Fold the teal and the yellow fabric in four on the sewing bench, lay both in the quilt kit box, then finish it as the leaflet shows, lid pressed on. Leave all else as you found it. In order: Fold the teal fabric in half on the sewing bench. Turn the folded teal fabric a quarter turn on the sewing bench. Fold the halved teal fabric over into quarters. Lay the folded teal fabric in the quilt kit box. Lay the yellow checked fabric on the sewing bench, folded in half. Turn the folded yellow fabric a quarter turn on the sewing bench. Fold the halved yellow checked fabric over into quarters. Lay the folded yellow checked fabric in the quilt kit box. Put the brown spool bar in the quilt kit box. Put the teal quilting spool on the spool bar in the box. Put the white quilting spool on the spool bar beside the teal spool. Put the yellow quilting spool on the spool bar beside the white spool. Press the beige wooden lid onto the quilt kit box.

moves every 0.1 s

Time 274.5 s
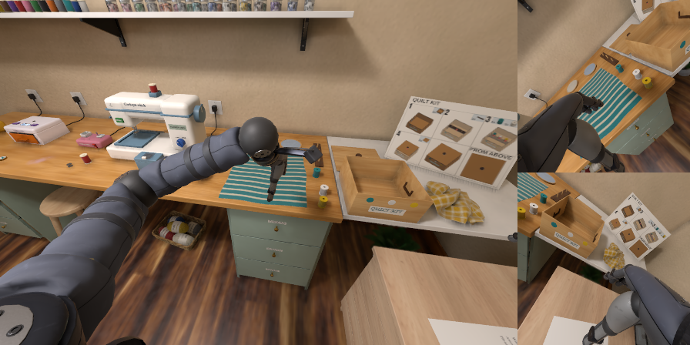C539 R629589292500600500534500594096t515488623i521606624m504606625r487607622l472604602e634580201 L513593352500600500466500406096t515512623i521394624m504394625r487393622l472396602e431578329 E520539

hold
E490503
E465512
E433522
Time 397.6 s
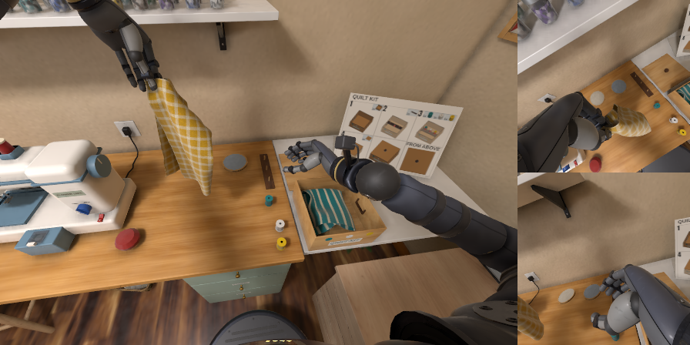C548 R521594343421557522520491597040t515519624i521574625m504575625r487575622l472577609e623591272 L446545352526590465505462407000t513461624i522450626m503451625r487453621l473451609e394530287 E492548

hold
hold
hold
hold
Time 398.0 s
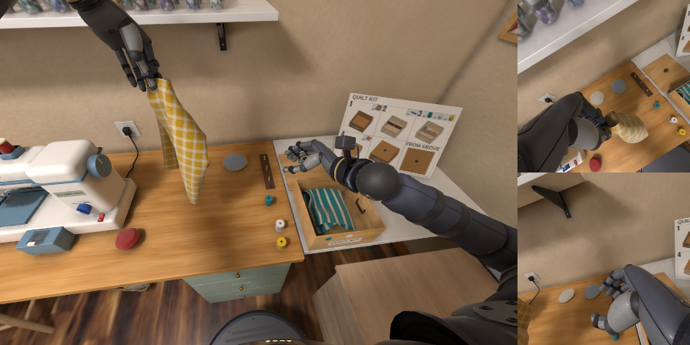C548 R521594344421557522521491597040t515519624i521574625m504575625r487575622l472577609e623591272 L446545351526590465505463407000t513461624i522450626m503451625r487453621l473451609e394530287 E492548

hold
hold
hold
hold
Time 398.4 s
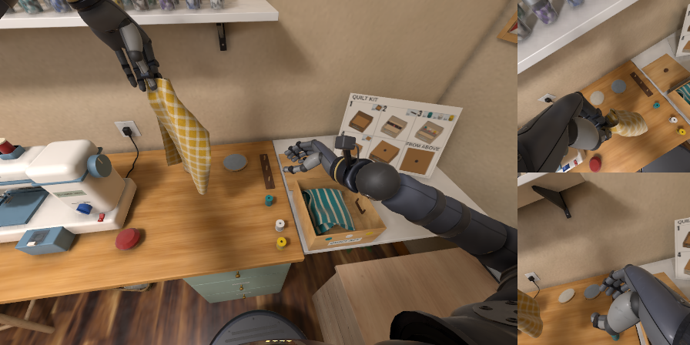C548 R521594344421557522520491597040t515519624i521574625m504575625r487575622l472577609e623591272 L446545351526590465505463407000t513461624i522450626m503451625r487453621l473451609e394530287 E492548

hold
hold
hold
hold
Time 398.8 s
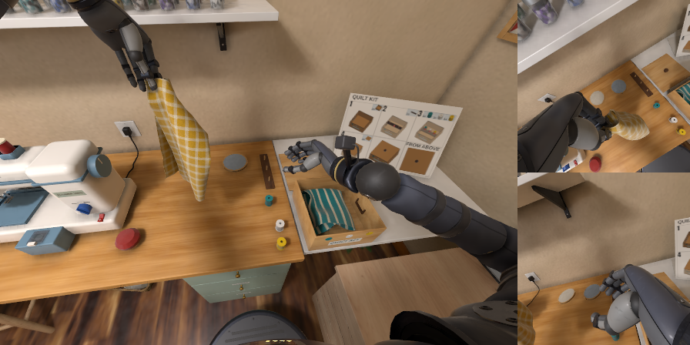C548 R521594344421557522520491597040t515519624i521574625m504575625r487575622l472577609e623591272 L446545351526590465505463407000t513461624i522450626m503451625r487453621l473451609e394530287 E492548

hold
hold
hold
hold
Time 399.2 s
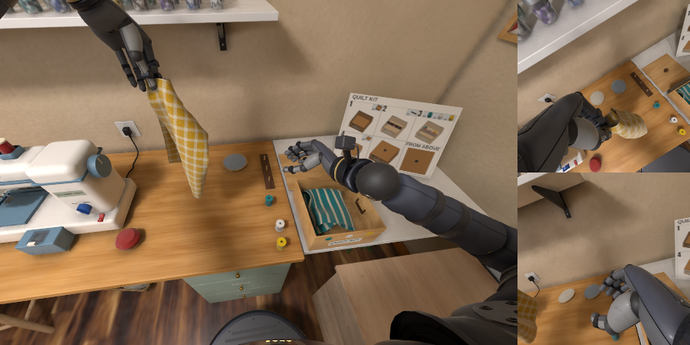C548 R521594344421557522520491597040t515519624i521574625m504575625r487575622l472577609e623591272 L446545351526590465505463407000t513461624i522450626m503451625r487453621l473451609e394530287 E492548

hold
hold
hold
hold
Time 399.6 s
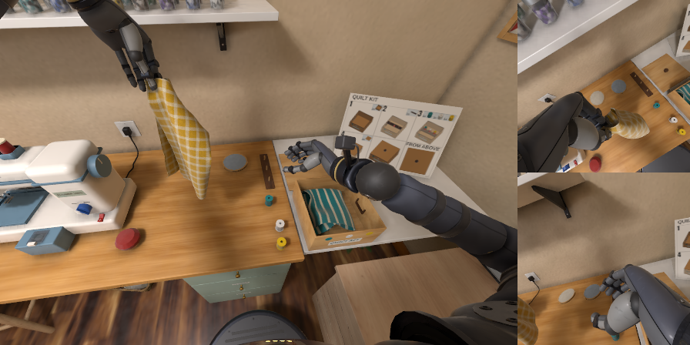C548 R521594344421557522520491597040t515519624i521574625m504575625r487575622l472577609e623591272 L446545351526590465505463407000t513461624i522450626m503451625r487453621l473451609e394530287 E492548

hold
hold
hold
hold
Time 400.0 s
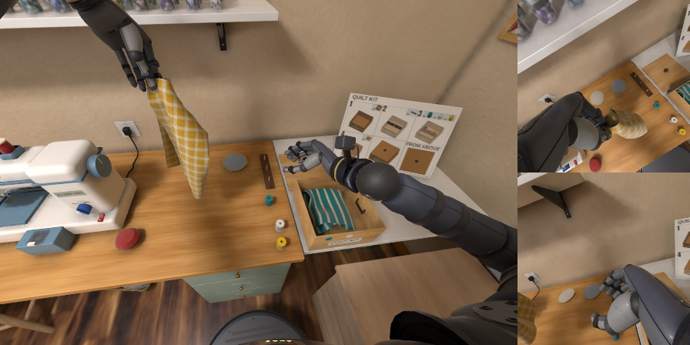C548 R521594344421557522520491597040t515519624i521574625m504575625r487575622l472577609e623591272 L446545351526590465505463407000t513461624i522450626m503451625r487453621l473451609e394530287 E492548

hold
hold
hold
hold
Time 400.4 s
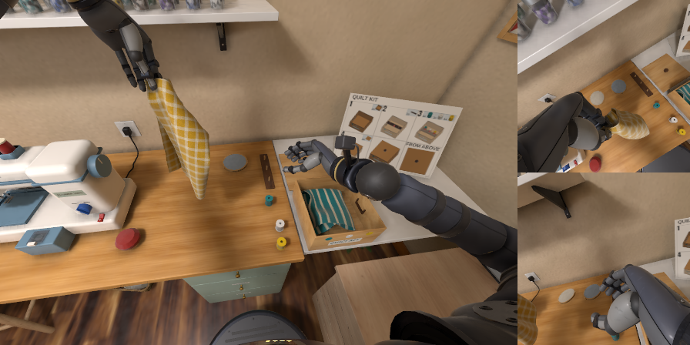C548 R521594344421557522520491597040t515519624i521574625m504575625r487575622l472577609e623591272 L446545351526590465505463407000t513461624i522450626m503451625r487453621l473451609e394530287 E492548

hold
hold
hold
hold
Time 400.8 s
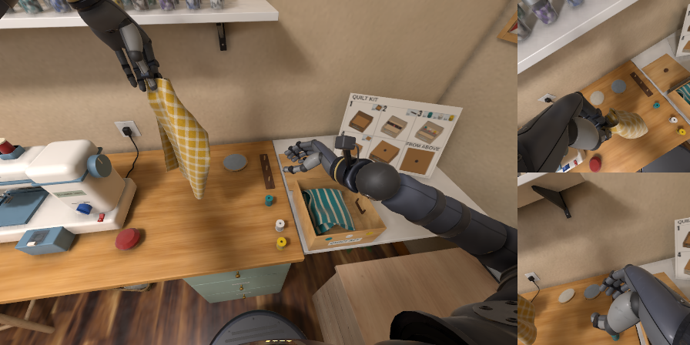C548 R521594344421557522520491597040t515519624i521574625m504575625r487575622l472577609e623591272 L446545351526590465505463407000t513461624i522450626m503451625r487453621l473451609e394530287 E492548

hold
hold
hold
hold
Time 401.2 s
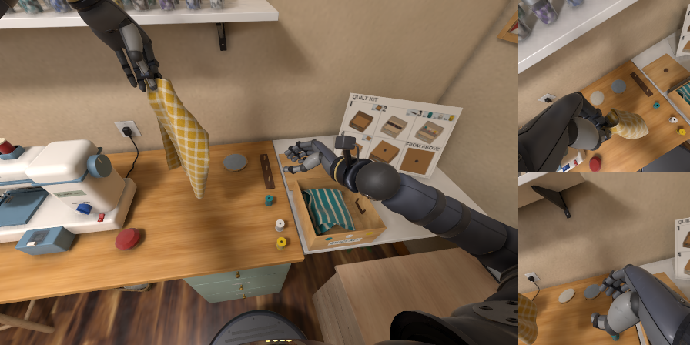C548 R521594344421557522520491597040t515519624i521574625m504575625r487575622l472577609e623591272 L446545351526590465505463407000t513461624i522450626m503451625r487453621l473451609e394530287 E492548

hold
R487497498499498502500
R473494497499496504500t500499500i500501500m500501500r500501500l500501500
R461491496499495506500
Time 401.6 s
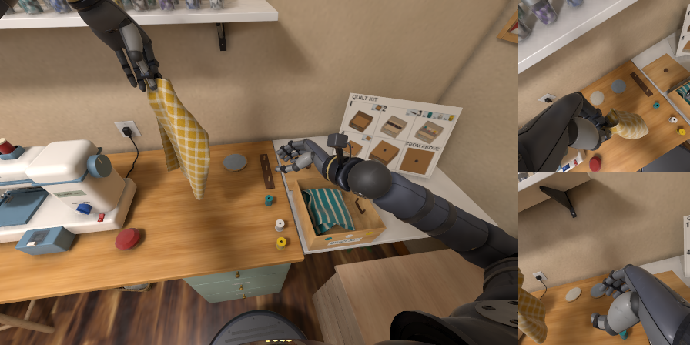C548 R516593343419555519518493598041t515519624i521575625m504575625r487575622l472577609e619595276 L446545351526590465505463407000t513461624i522450626m503451625r487453621l473451609e394530287 E492548

R454490495498494506500t500498500i500502500m500501500l500502500
R452490494498494507500i500501500
R452490494498494507500t500498500i500501500m500501500r500501500e461519525
R453490494498494507500l500501500e461515524
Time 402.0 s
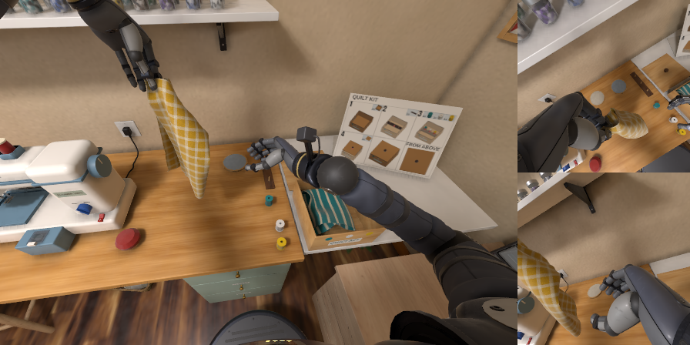C548 R493588340412546509509497600044t515517624i521576625m504576626r487576622l472579609e603605286 L446545351526590465505463407000t513461624i522450626m503451625r487453621l473451609e394530287 E492548

R453490494498493507500i500501500m500501500r500502500l500501500e460513521
R453493495498494507500e459514517
R455496496499495506500
R461502497
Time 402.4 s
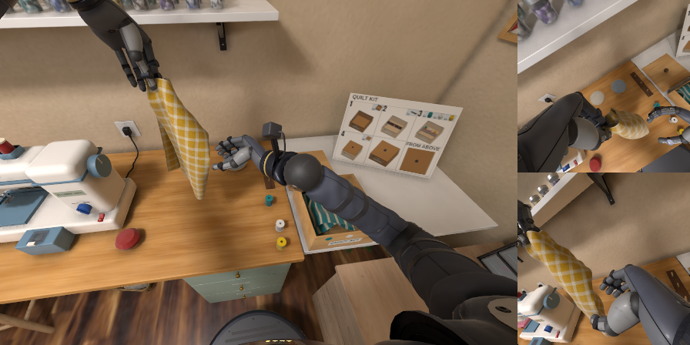C548 R474585337407538500500500600045t515517624i521577625m504577626r487578622l472579609e586611294 L446545351526590465505463407000t513461624i522450626m503451625r487453621l473451609e394530287 E492548

R468508499500499501500
R474510500
R480508500
R489504499
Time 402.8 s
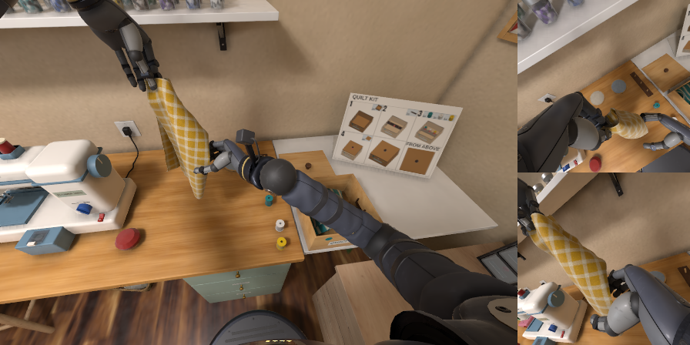C548 R463589337407538500500500600045t515517624i521577625m504577626r487578622l472579609e574614295 L446545351526590465505463407000t513461624i522450626m503451625r487453621l473451609e394530287 E492548

hold
hold
R501500500t500505500i500496500m500495500r500496500l500496500
Ri500495500m500494500r500495500l500495500
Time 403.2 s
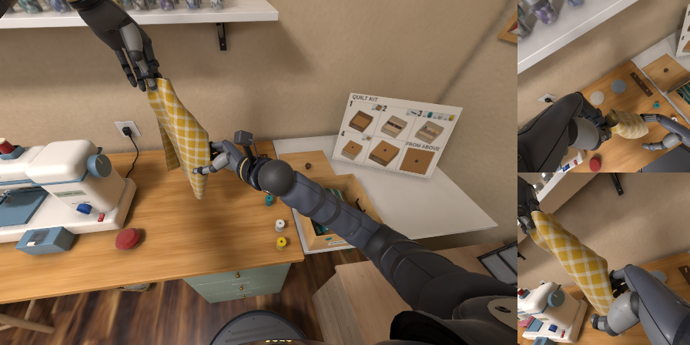C548 R463589337407538500500500600041t515519624i521575625m504574626r487576622l472577609e573615295 L446545351526590465505463407000t513461624i522450626m503451625r487453621l473451609e394530287 E492548

Rt500505500i500495500m500494500r500495500l500495500
Rt500504500i500495500m500494500r500495500l500495500
Rt500504500i500495500m500494500r500495500l500495500
Rt500504500i500495500m500494500r500495500l500495500
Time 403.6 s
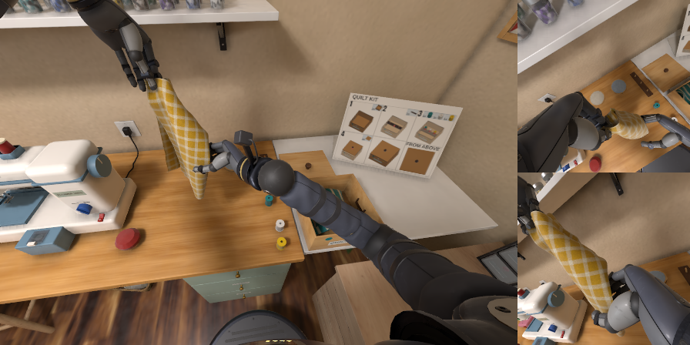C548 R463589337407538500500500600029t515524624i521568625m504567626r487570622l472571609e573615295 L446545351526590465505463407000t513461624i522450626m503451625r487453621l473451609e394530287 E492548

Rt500504500i500495500m500494500r500495500l500495500
Rt500504500i500495500m500494500r500495500l500495500
Rt500504500i500495500m500494500r500495500l500495500
Rt500505500i500494500m500494500r500495500l500495500
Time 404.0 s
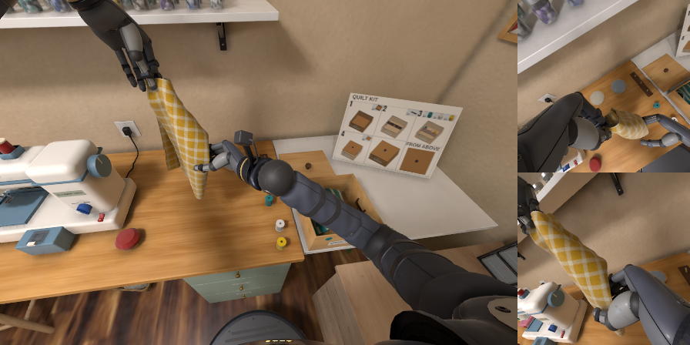C548 R463589337407538500500500600017t515529624i521562626m504559626r487563622l472565609e574615295 L446545351526590465505463407000t513461624i522450626m503451625r487453621l473451609e394530287 E492548

Rt500505500i500494500m500494500r500495500l500495500
Rt500505500i500494500m500494500r500495500l500495500
Rt500505500i500494500m500494500r500495500l501494500
Rt500505500i500494500m500494500r500495500l501494500
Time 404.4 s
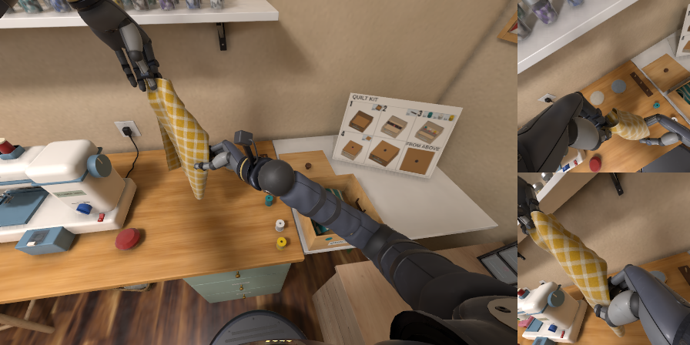C548 R463589337407538500500500600004t515535625i521555626m504552626r487557622l472558609e573615295 L446545351526590465505463407000t513461624i522450626m503451625r487453621l473451609e394530287 E492548

Rt500505500i500494500m500494500r500494500l500494500
Rt500505500i500493499m500496499r500494500l500495500
Rt500506500i500494498r500494500l500495500
Rt500508499r500494500l500496500
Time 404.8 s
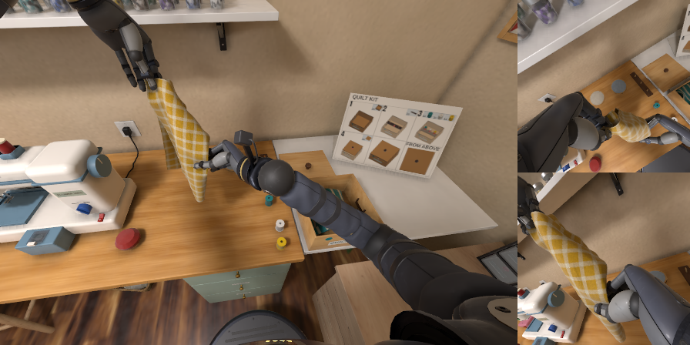C548 R463589337407538500500500600000t515536626i521550625m503549626r487551622l472552609e573615295 L446545351526590465505463407000t513461624i522450626m503451625r487453621l473451609e394530287 E492548

Rt501512496i499494498m501495498
Rt503525490i498488495m501492496
Rt504537483i497482492m502489494
Rt505539481i498480490m502489493
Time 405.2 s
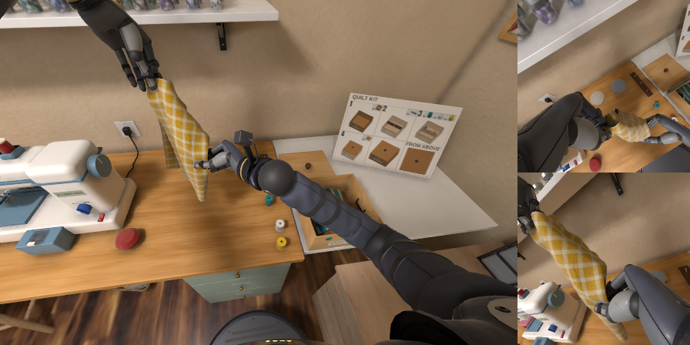C548 R463589337407538500500500600000t515537625i520549625m505549626r487547622l472549609e573615295 L446545351526590465505463407000t513461624i522450626m503451625r487453621l473451609e394530287 E492548

hold
Rm499488493
hold
hold
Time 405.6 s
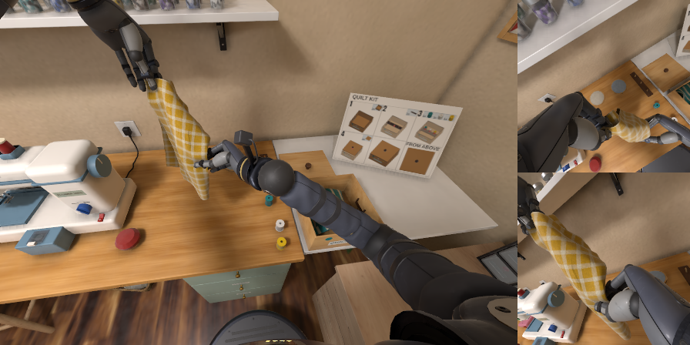C548 R463589337407538500500500600000t516538625i522550626m506549626r487547622l472549609e573615295 L446545351526590465505463407000t513461624i522450626m503451625r487453621l473451609e394530287 E492548

R506491505501500495500 L496501499504498497500
R512482510503501490500e506476523 L491502499509495495500
R514475514504501487500 L488503500512493493500
R514474514504500486500 L488505500513493492500
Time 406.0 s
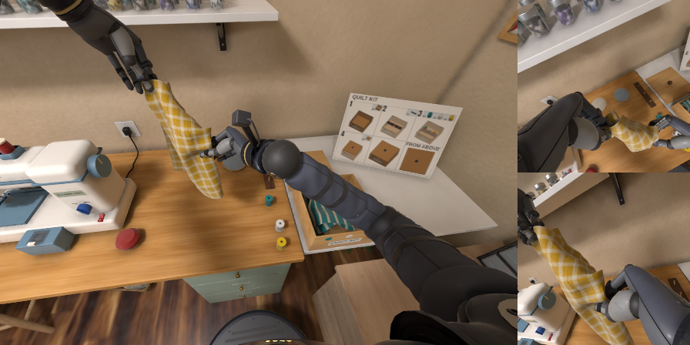C548 R468582342414550503501496600000t516538625i522551626m506549626r487547622l472549609e575607302 L443546352535591479509474404000t513461624i522450626m503451625r487453621l473451609e388534282 E492548

R515472515504500486500 L488505500513494491500
R516471515505501486500 L489504500513494492500
R516466517505502486500 L490503501512494493500
R516462518506502486500 L491503501512495493500
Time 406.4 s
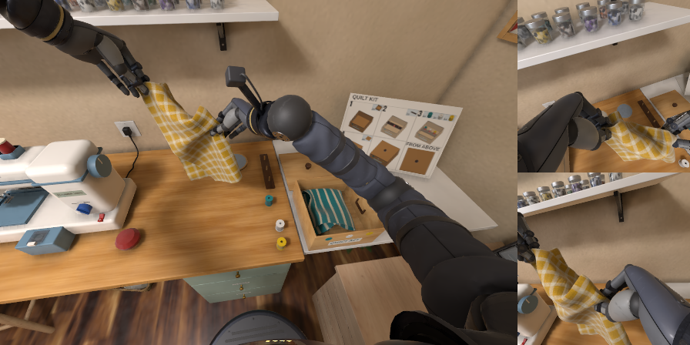C548 R474571348424565507501490599000t516538625i522551626m506548626r487547622l472549609e575592313 L439547353545589497515490402000t513461624i522450626m503451625r487453621l473451609e378541273 E492548

R515458519506502486500e498454521 L491504501513496493500
R513458519506502487500e497454518 L492504501513496493500
R511464515505501489500 L493503500510496494500
R508474510504501491500 L495502500508497496500
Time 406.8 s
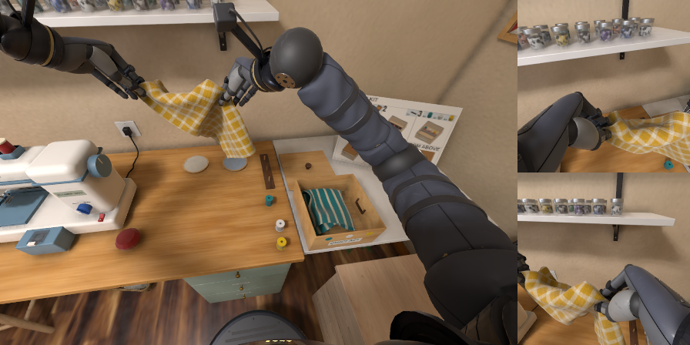C548 R481554356439578515500481598000t516538625i522551626m506548626r487547622l472549609e574574320 L436549354553583517522506403000t513461624i522450626m503451625r487453621l473451609e372547265 E492548

R505485506502501495500
hold
hold
L500500500
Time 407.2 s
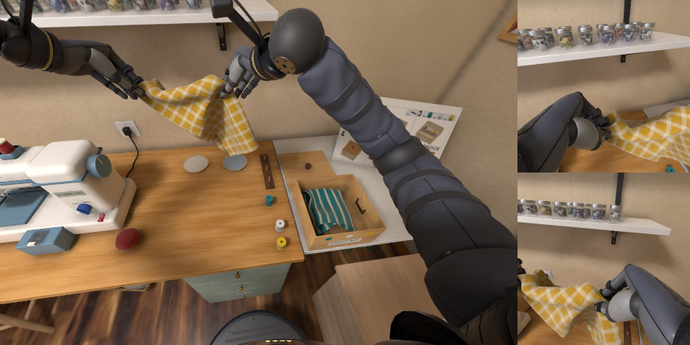C548 R482551357441579517500480598000t516538625i522550626m506548626r487547622l472549609e573570321 L435549354554582519522508403000t513461624i522450626m503451625r487453621l473451609e371548263 E492548

R500500500
hold
L500500501
R500500500 L500501502
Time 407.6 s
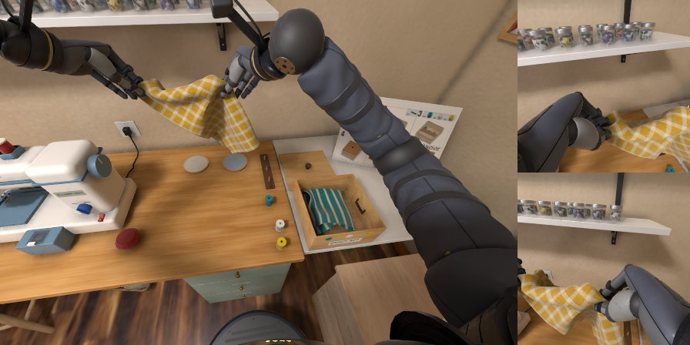C548 R482551357441579517500480598000t516538625i522550626m506548626r487547622l472549609e573570321 L435549355554582519522508403000t513461624i522450626m503451625r487453621l473451609e371548263 E492548

L500502503
R499500500
hold
hold
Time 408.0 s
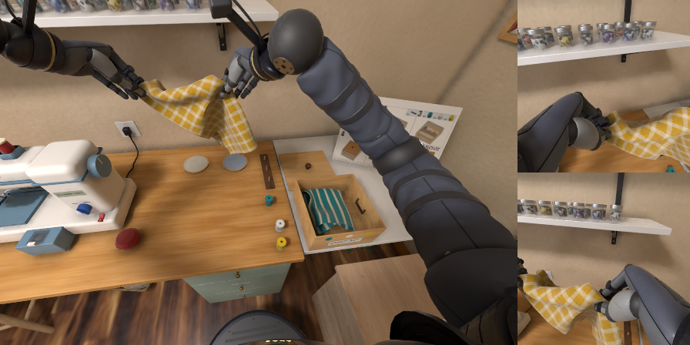C548 R481552357441579517500480598000t516538625i522550626m506548626r487547622l472549609e573570321 L435549355554582519522508403000t513461624i522450626m503451625r487453621l473451609e371548263 E492548

hold
hold
hold
hold
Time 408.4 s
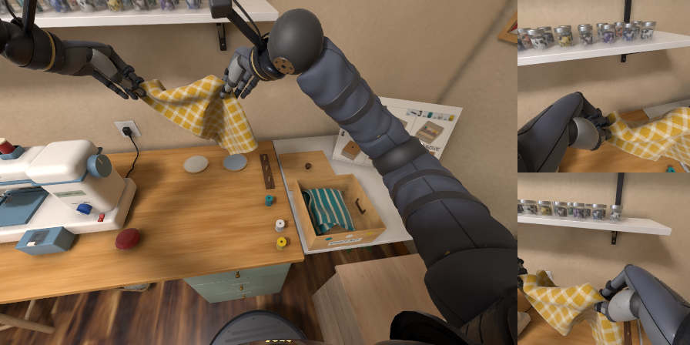C548 R481551357441579517500480598000t516538625i522550626m506548626r487547622l472549609e573570321 L435549355554582519522508403000t513461624i522450626m503451625r487453621l473451609e371548263 E492548

hold
hold
hold
hold
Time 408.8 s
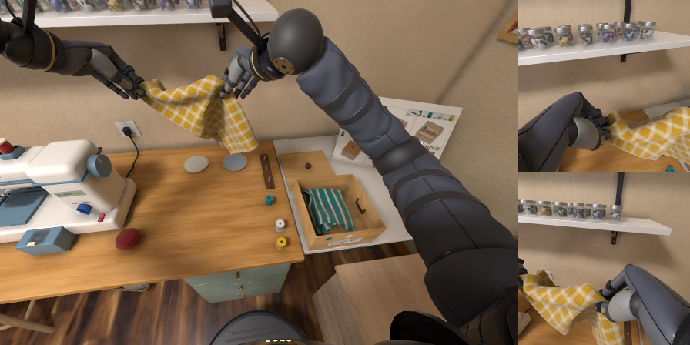C548 R481551357441579517500480598000t516538625i522550626m506548626r487547622l472549609e573570321 L435549355554582519522508403000t513461624i522450626m503451625r487453621l473451609e371548263 E492548

hold
hold
hold
hold
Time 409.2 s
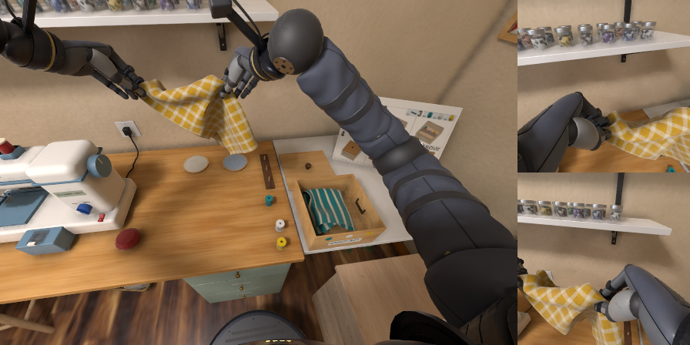C548 R481551357441579517500480598000t516538625i522550626m506548626r487547622l472549609e573570321 L435549355554582519522508403000t513461624i522450626m503451625r487453621l473451609e371548263 E492548

hold
hold
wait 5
R501499501 L503513499501499494500
R502498501500500499500 L507527499503499488500
